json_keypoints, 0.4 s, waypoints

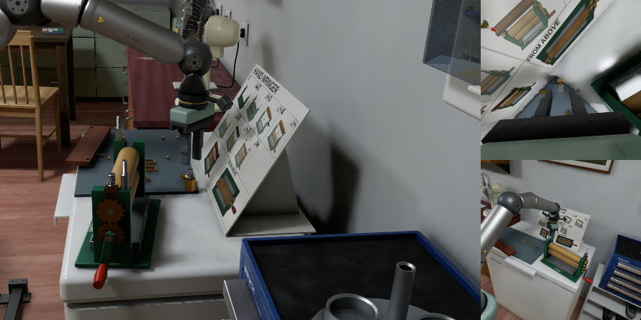R 663 -84 92, 0 0 -100, -67 -74 0, 33. Base. Camera 489 -1316 563, 21 91 -36, 98 -21 6
{"arm": {"points": [663.5, -84.2, 211.9, 680.9, -64.5, 91.9, 645.3, -103.8, 92.0]}, "base": [0.0, 0.0, 0.000]}

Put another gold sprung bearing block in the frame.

{"arm": {"points": [661.0, -83.6, 162.1, 680.0, -65.0, 42.1, 641.8, -101.8, 42.1]}, "base": [0.0, -0.1, 0.000]}
